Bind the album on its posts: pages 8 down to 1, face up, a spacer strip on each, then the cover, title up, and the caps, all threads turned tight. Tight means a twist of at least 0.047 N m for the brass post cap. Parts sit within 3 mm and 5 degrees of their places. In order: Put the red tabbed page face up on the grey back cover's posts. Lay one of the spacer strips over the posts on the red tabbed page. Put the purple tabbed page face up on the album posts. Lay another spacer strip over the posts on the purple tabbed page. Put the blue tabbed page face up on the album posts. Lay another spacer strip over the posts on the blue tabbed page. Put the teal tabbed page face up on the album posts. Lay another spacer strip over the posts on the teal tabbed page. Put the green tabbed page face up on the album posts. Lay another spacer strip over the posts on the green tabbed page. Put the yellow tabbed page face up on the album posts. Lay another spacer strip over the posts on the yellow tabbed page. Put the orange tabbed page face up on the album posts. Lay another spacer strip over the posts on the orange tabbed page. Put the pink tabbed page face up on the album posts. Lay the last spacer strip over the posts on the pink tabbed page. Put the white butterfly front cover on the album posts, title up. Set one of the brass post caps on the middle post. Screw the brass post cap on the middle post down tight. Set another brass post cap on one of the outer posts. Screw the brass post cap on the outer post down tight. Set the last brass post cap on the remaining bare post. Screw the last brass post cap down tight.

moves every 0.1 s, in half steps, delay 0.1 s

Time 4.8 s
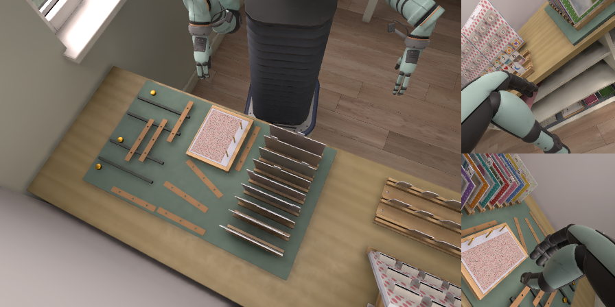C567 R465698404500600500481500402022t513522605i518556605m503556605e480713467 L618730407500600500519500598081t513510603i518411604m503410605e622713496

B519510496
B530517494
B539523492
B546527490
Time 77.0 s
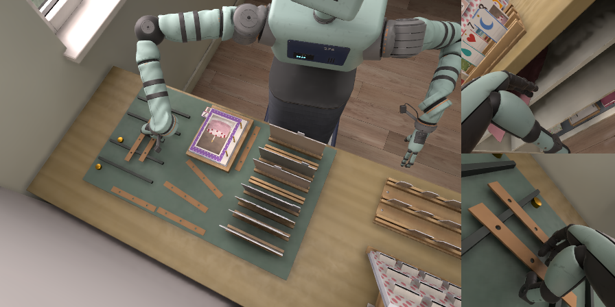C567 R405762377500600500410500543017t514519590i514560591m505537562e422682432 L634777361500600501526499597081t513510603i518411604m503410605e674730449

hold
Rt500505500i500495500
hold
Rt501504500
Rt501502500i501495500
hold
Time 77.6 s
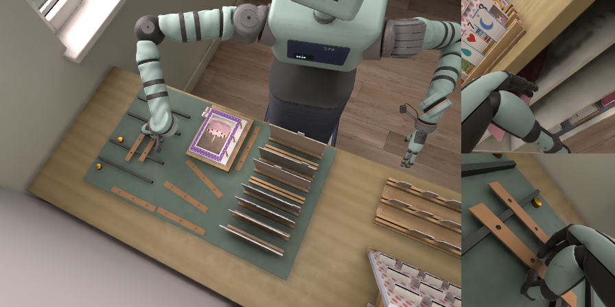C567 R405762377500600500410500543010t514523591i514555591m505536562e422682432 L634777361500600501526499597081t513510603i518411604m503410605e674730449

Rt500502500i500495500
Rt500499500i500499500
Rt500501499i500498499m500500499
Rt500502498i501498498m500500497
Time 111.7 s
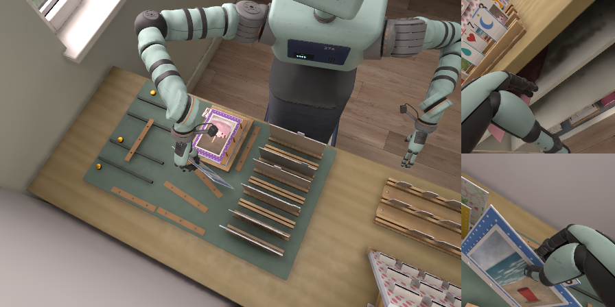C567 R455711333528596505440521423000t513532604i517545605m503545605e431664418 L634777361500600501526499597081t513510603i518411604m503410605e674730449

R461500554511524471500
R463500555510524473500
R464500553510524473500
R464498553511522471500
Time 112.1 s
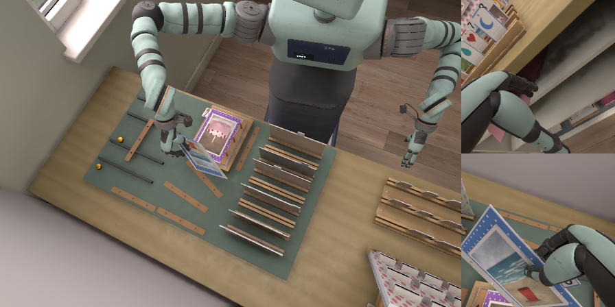C567 R448712344548587504433540437000t513532604i517545605m503545605e427667429 L634777361500600501526499597081t513510603i518411604m503410605e674730449

R464500553511522471500
R463500555511524471500
R463500555511524471500
R464500553511524471500t500510496
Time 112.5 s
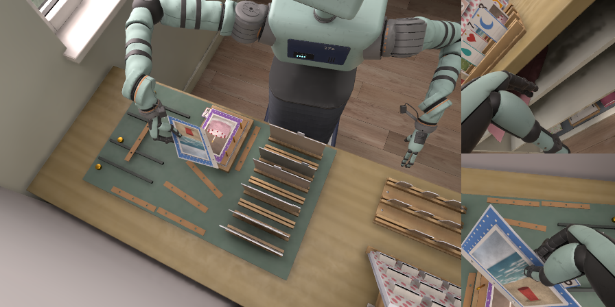C567 R440712356567574500435559453000t513532604i517545605m503545605e425669441 L634777361500600501526499597081t513510603i518411604m503410605e674730449

R464502553511524471500
R471506553510522473500
R478512550510524473500
R490522546511524471500
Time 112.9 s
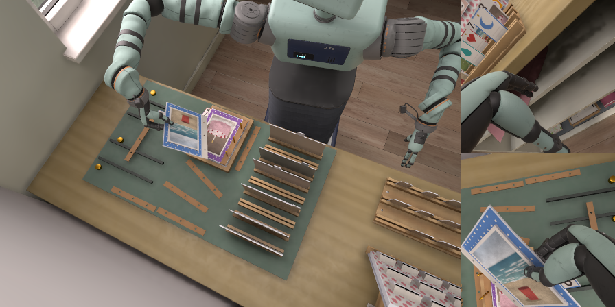C567 R433713367581558492442576469000t513532604i517545605m503545605e425670451 L634777361500600501526499597081t513510603i518411604m503410605e674730449

R499532542511522471500
R510538540508522472500
R516544538510524473500
R519546538511524471500
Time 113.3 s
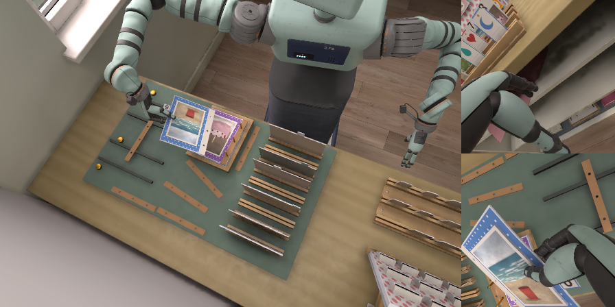C567 R434721375589541480456589485000t513532604i517545605m503545605e426671459 L634777361500600501526499597081t513510603i518411604m503410605e674730449

R521548537511524471500
R523548535510524473500
R521544534510522473500
R519538531508518477500
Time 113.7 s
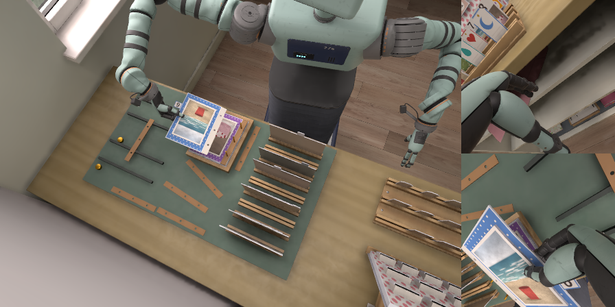C567 R438731382591523466475597499000t513532604i517545605m503545605e427672464 L634777361500600501526499597081t513510603i518411604m503410605e674730449

R515530526506514483500
R511520516505510489500
R507512511503506492500e500508504
hold
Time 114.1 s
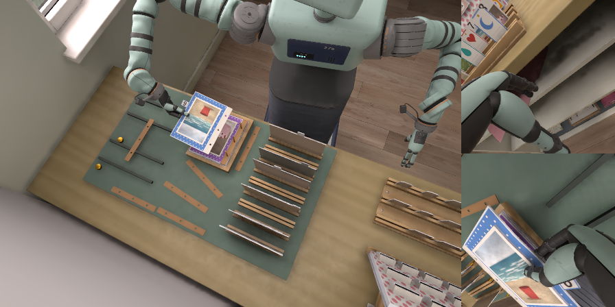C567 R441737387589513457488599505000t513532604i517545605m503545605e428672466 L634777361500600501526499597081t513510603i518411604m503410605e674730449

hold
hold
hold
hold
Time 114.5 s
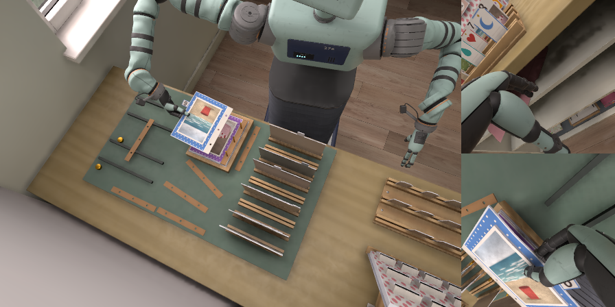C567 R441738387589513457489599505000t513532604i517545605m503545605e428673467 L634777361500600501526499597081t513510603i518411604m503410605e674730449

R504496500
hold
hold
R502498501t500510497m500495497
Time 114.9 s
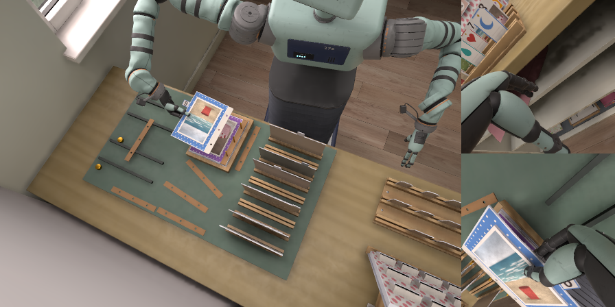C567 R441738387589513457488599505000t513532604i517545605m503545605e428673467 L634777361500600501526499597081t513510603i518411604m503410605e674730449

hold
hold
R508496498499500502500
R517494492498498503500
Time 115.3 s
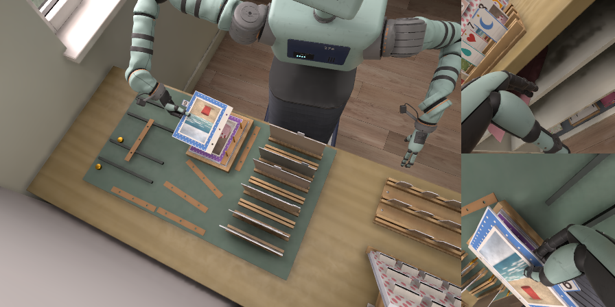C567 R442738387589513457488599505000t513532604i517545605m503544604e428673467 L634777361500600501526499597081t513510603i518411604m503410605e674730449

R528494485496498507500
R538494481496496507500
R540496482497496505500
R537500483
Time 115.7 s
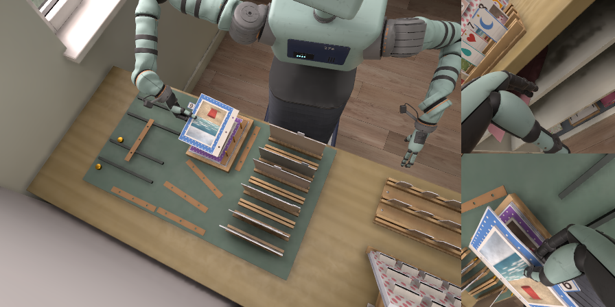C567 R448737383590515459484599502000t513532604i517545605m503544604e428673466 L634777361500600501526499597081t513510603i518411604m503410605e674730449

R526504488499500502500
R518508495
R511510498
R506508499
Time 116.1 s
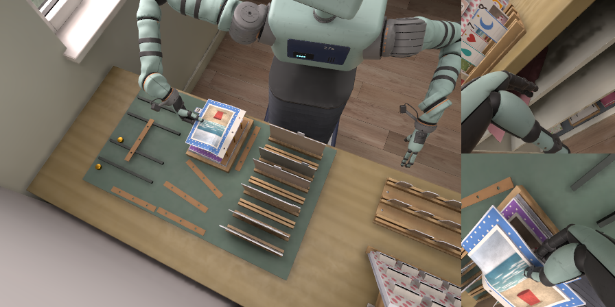C567 R453739381590516459483599502000t512532604i517545605m503545605e427673464 L634777361500600501526499597081t513510603i518411604m503410605e674730449

R503508499
R502510501
R501510503
R501510503
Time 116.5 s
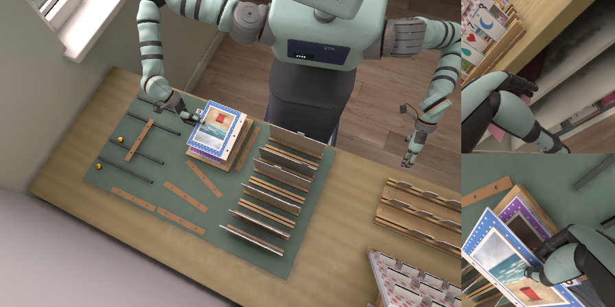C567 R454742380590516459483599502000t513532604i517545605m503544605e426673462 L634777361500600501526499597081t513510603i518411604m503410605e674730449

R501508503
Rt500512496m501496498
R502498501
hold
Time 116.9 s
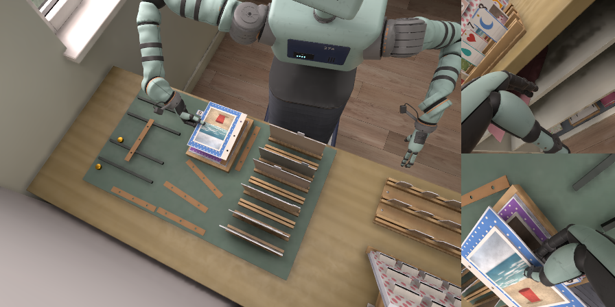C567 R454744381590516459483599502000t513532604i517545605m503545605e426673461 L634777361500600501526499597081t513510603i518411604m503410605e674730449

hold
R500494500500502500500
R499490502
R501484503503502499500
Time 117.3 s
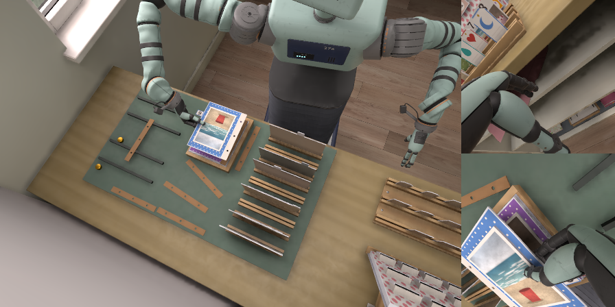C567 R453743380589516458483599502000t513532604i517545605m504545605e426673462 L634777361500600501526499597081t513510603i518411604m503410605e674730449

R501482503504504498500
R501484503501504498500
R502488501501504498500
R502496501
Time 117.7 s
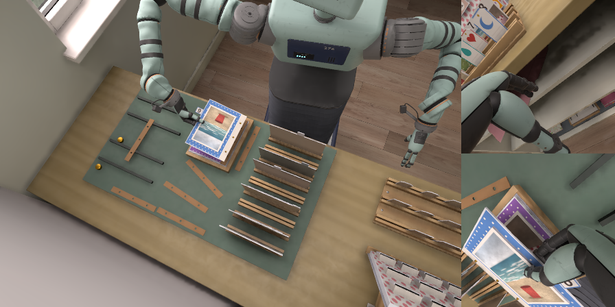C567 R453740381589516456484599504000t513532604i517545605m504545605e427673464 L634777361500600501526499597081t513510603i518411604m503410605e674730449

R501504503
R501508503
R502510501
R502508501
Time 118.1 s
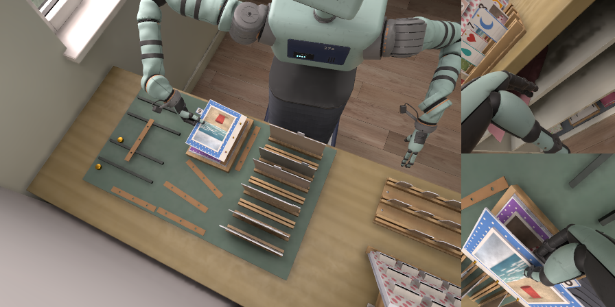C567 R453742381588516456485599505000t513532604i517545605m504545605e427673463 L634777361500600501526499597081t513510603i518411604m503410605e674730449

R502504501
hold
hold
hold
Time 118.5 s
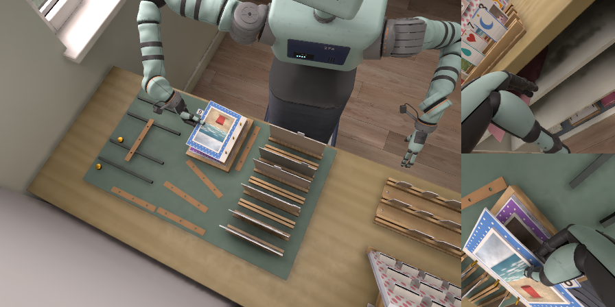C567 R454743381588516456485599505000t513532604i517545605m504545605e426673462 L634777361500600501526499597081t513510603i518411604m503410605e674730449

R501500503
R501504503
R502512501
R502518501
R499514502
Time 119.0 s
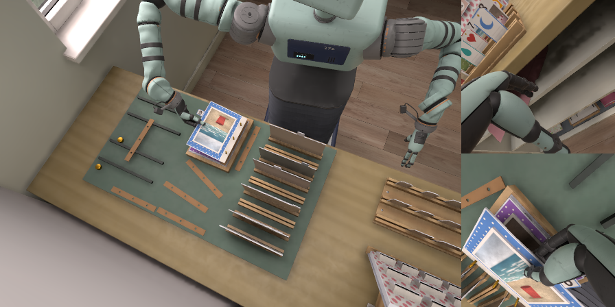C567 R454745381588516456485599505000t513532604i517545605m504545605e426673461 L634777361500600501526499597081t513510603i518411604m503410605e674730449

R499508502
R502504501
hold
hold
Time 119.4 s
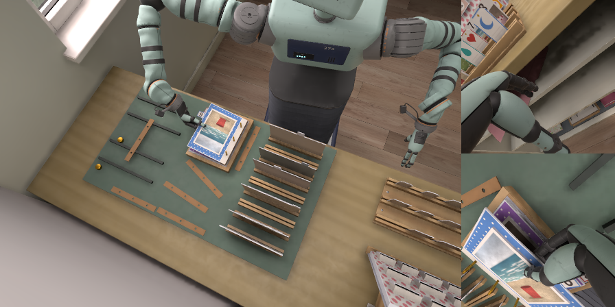C567 R453748381588516456485599505000t513532604i517545605m504545605e425674460 L634777361500600501526499597081t513510603i518411604m503410605e674730449

Rt501512496
Rt501509497i500496499m500497499
R501496503502500504500t500503499i500498500m500499500
R502496501505500510500t500499500i500500499m500501500
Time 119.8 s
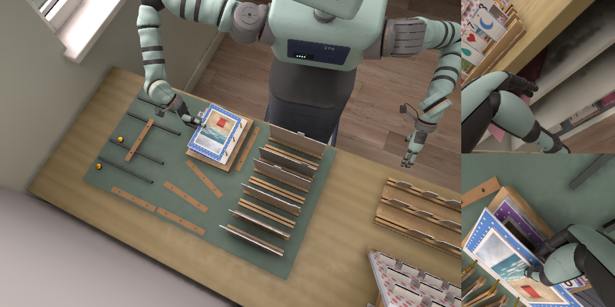C567 R454748381588516456485599505001t513532604i518545605m504545605e425674459 L634777361500600501526499597081t513510603i518411604m503410605e674730449

R503496499510498518500t500498500i500501499
R504496500514498523500t500498500i500502500m500502500
R504496500517500530500t500498500i500503500m500503500
R503496499517500532500t500495500i500506500m500507500
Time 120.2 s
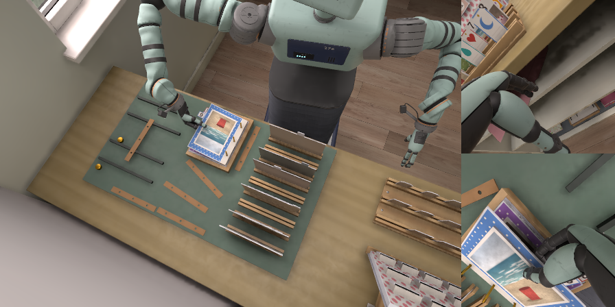C567 R454748381586530458473596512004t513529605i518547605m503546605e426673460 L634777361500600501526499597081t513510603i518411604m503410605e674730449

R503498499519500533500i500506500
R502500501518500535500m500505500
R498500503518500535500
R495500504518500535500i500501500
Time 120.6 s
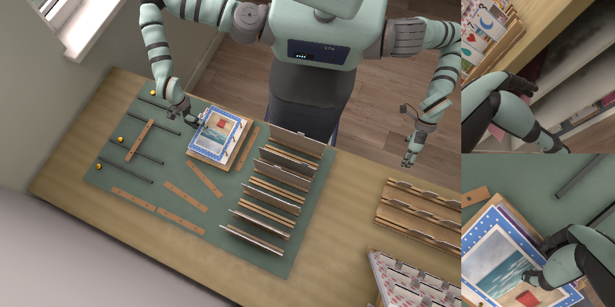C567 R454749381575556464450583524015t513525605i518553605m503553605e425672458 L634777361500600501526499597081t513510603i518411604m503410605e674730449

R489500507515500536500
R483498508515500536500
R478494512516500534500
R474490515516500534500
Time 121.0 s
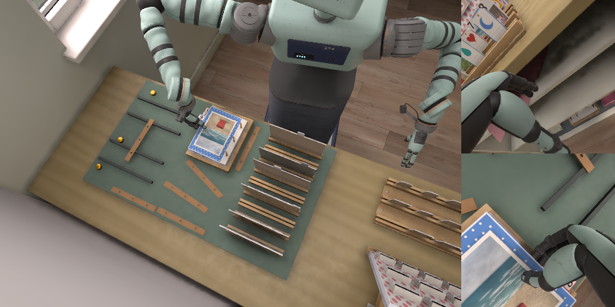C567 R450750382557578472430563533016t513525605i518554605m503554605e424673453 L634777361500600501526499597081t513510603i518411604m503410605e674730449

R472482515515500533500
R474478515515500528500
R484482511511500521500
R490488508506500513500
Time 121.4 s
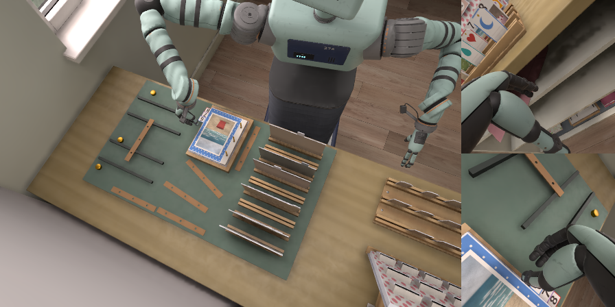C567 R444748385536592482417540540017t513525605i518554605m503554605e424673449 L634777361500600501526499597081t513510603i518411604m503410605e674730449

R494492506
R498496503502500501500
hold
hold
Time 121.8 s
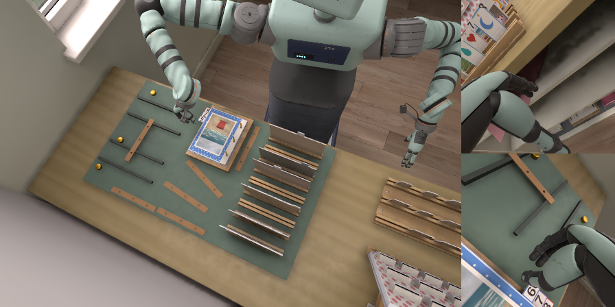C567 R442746386531594485415534541017t513525605i518554605m503554605e424673449 L634777361500600501526499597081t513510603i518411604m503410605e674730449

hold
Ri500501501
Rt500496501i500506502m500497498
Rt500486502i499517503m501488488
Rt500474501i497527500m501483474
Rt500470498i496528497m501488467
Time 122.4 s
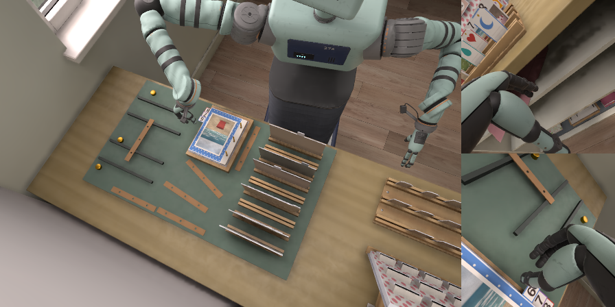C567 R442747386531594485415534541022t513520606i518561607m504549601e424673449 L634777361500600501526499597081t513510603i518411604m503410605e674730449

Rt500477497i496519496m501495471
Rm501500484
Rm500499493
Rm500499497
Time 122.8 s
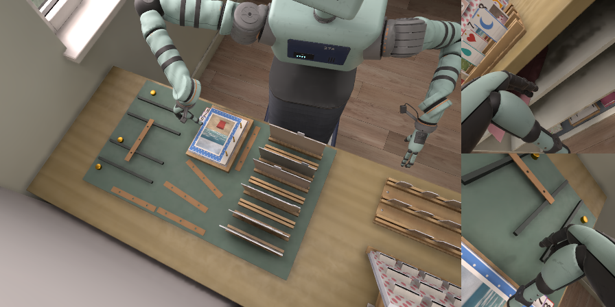C567 R442747386531594485415534541059t513491604i513588604m505537565e424673449 L634777361500600501526499597081t513510603i518411604m503410605e674730449

R499498502t500503501i500497501
R488498500501500503500t500508501i500492500m500500499
R473498497503500507500t500511497i500488494
R448498493505500510500t500513491i500488489
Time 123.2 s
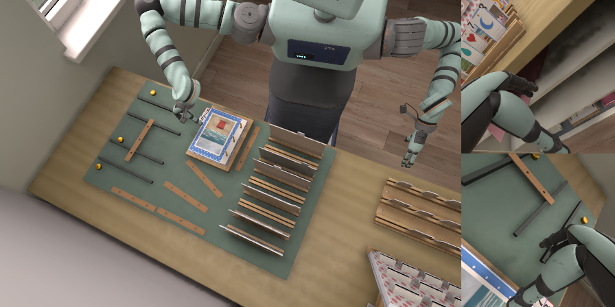C567 R441747386530594485415533541055t513493604i513585605m505536562e424673449 L634777361500600501526499597081t513510603i518411604m503410605e674730449

R423498487508502514500t500511487i500489487
R405500485508502517500t500510489i500490492
R396500484509500520500t501511493i501490496
R395500483511500521500t501510497i501492499
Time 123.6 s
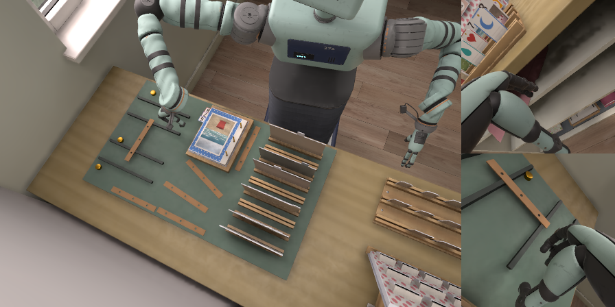C567 R425747383521597490413523543031t513508593i513568592m505536562e423674446 L634777361500600501526499597081t513510603i518411604m503410605e674730449

R395500483511502521500t501506499
R401500485508502521500
R414500486507500519500
R438498489505500515500
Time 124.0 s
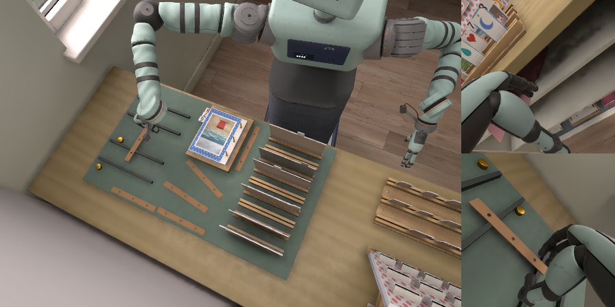C567 R401748380507600498411507545018t514517590i514560591m505536562e423676440 L634777361500600501526499597081t513510603i518411604m503410605e674730449

R461496494504500509500t499498500i500499500
R482496498501500506500t500501499i501496499m500500499
Rt499500500i500499500m500501500
Rt500503500i500498500
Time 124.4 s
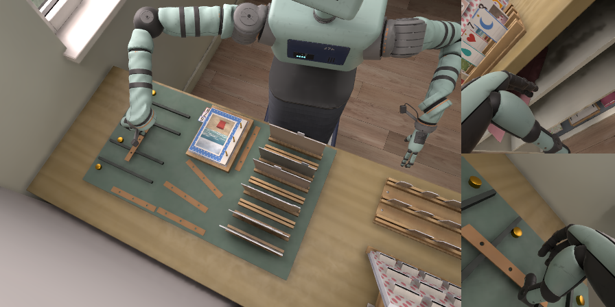C567 R391748378500600501411500545018t514517590i514559591m505536562e423678437 L634777361500600501526499597081t513510603i518411604m503410605e674730449

Rt500501501i499502501m500500501
R502498501
R501504503i500502500
R501512503
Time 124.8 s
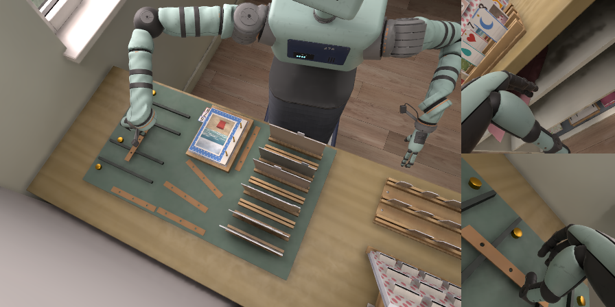C567 R391748378500600501411499545016t514519591i514559592m505537563e423678437 L634777361500600501526499597081t513510603i518411604m503410605e674730449

R500526500
R499536502497498501500
R501538503e501506487
R502538501e499510483
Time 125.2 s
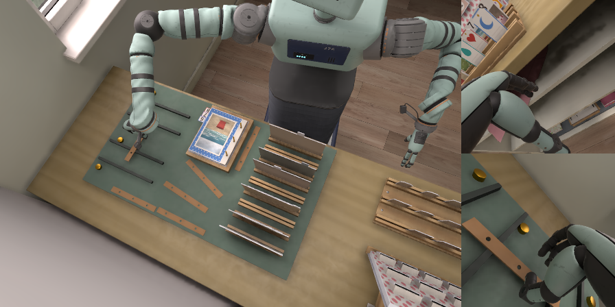C567 R391755378500600500410499544017t514519591i514560591m505537563e422680435 L634777361500600501526499597081t513510603i518411604m503410605e674730449

R502528501
R501520503
R501510503
R502502501
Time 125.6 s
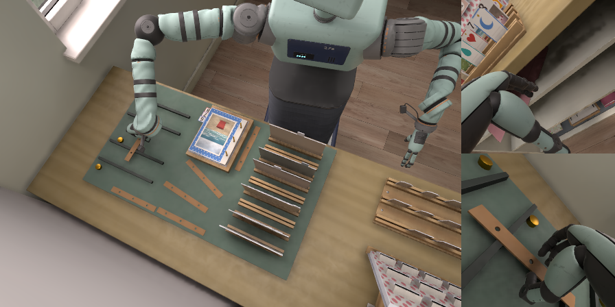C567 R391762378500600500410500544017t514519591i514560591m505537563e422682433 L634777361500600501526499597081t513510603i518411604m503410605e674730449

R502498501
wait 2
Rt501503499i500497500
Rt501505499i500495500
Rt501505500
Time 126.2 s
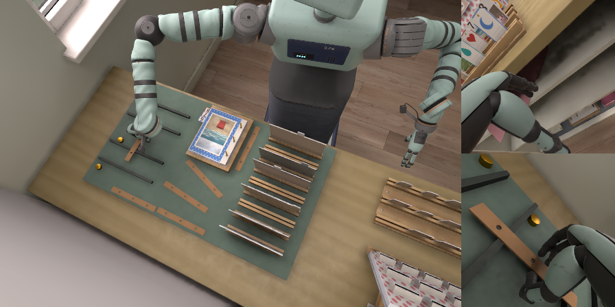C567 R391762378500600500410500544015t514520591i514559591m505537563e422682433 L634777361500600501526499597081t513510603i518411604m503410605e674730449

Ri500495500
Ri501495500
Rt500501500i501495500
Rt500499500i500499500
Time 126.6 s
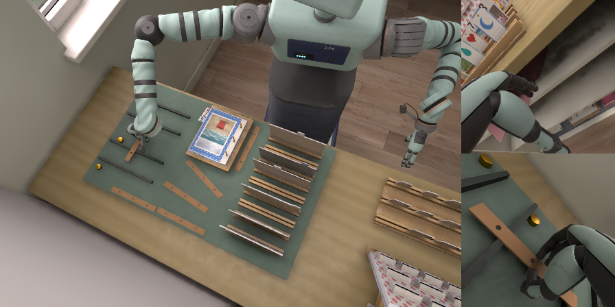C567 R391762378500600500410500544008t515524591i515553592m505536563e422682433 L634777361500600501526499597081t513510603i518411604m503410605e674730449

Rt500501499i500498499m500500499
Rt500502498i500498498m500500497
hold
Rt500504499i500496499m500500497
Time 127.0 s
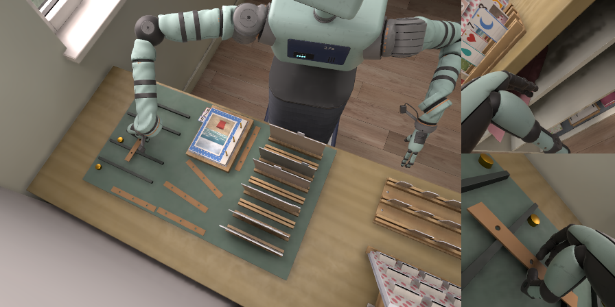C567 R391762378500600500410500544008t515524590i515552591m505537561e422682433 L634777361500600501526499597081t513510603i518411604m503410605e674730449

Rm500500497
Ri501495499
Rm500500497
hold
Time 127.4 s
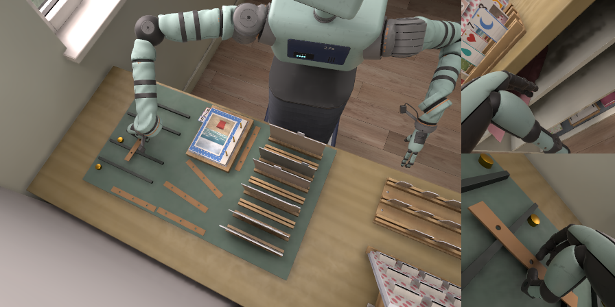C567 R391762378500600500410500544008t515524591i515552592m505537558e422682433 L634777361500600501526499597081t513510603i518411604m503410605e674730449

hold
R502494501m500501498
R502492501
R502482501
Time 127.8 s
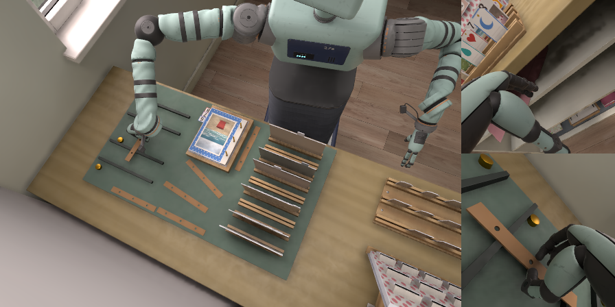C567 R391762378500600500410500544008t515524591i515552592m505537555e422682433 L634777361500600501526499597081t513510603i518411604m503410605e674730449

R506472502
R529466499498500499500
R554464496
R580468496498500499500
